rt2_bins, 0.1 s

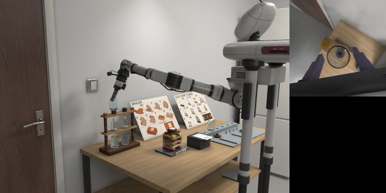R 906 333 1127, 29 29 -91, 70 -71 0, 69. Base. Camera -399 1370 1419, 69 -70 -17, -71 -70 -1

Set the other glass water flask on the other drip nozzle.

0 127 126 136 128 128 128 94 128 128 128
